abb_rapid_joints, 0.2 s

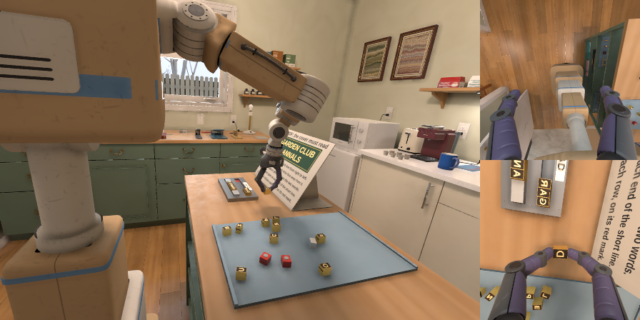R joints -38 58 31 94 -71 -22 154, 197 -576 81, 16 1 -99, 10 -99 1, 18, tips 0 -17 146, 0 18 146. L joints 123 1 -105 78 -84 35 -106, 400 89 401, 0 0 -100, 0 -100 0, 126, tips 0 75 146, 0 -74 147. Torso joints 693. Base. Camera -535 -234 416, 92 -28 -27, -28 -96 6
T_ROB_R: MoveAbsJ [-37.8,57.9,31.1,94.3,-70.9,-22.2,153.9], vmax, fine, tool0;
T_ROB_R: g_MoveTo 18.4;
T_ROB_R: Set_thumb [0.0,-17.3,145.6];
T_ROB_R: Set_index [0.0,17.7,145.9];
T_ROB_L: MoveAbsJ [122.6,1.5,-105.2,78.1,-83.6,34.6,-105.8], vmax, fine, tool0;
T_ROB_L: g_MoveTo 126.1;
T_ROB_L: Set_thumb [0.0,74.6,146.0];
T_ROB_L: Set_index [0.0,-74.1,146.5];
Set_torso [693.3];
Set_base [0.0,0.0,0.0];

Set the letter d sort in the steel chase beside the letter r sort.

T_ROB_R: MoveAbsJ [-19.5,61.6,14.1,91.5,-72.6,-24.7,164.6], vmax, fine, tool0;
T_ROB_R: g_MoveTo 2.8;
T_ROB_R: Set_thumb [0.0,-5.2,140.6];
T_ROB_R: Set_index [0.0,-0.3,138.9];
T_ROB_L: MoveAbsJ [122.5,1.6,-105.1,78.2,-83.6,34.6,-105.8], vmax, fine, tool0;
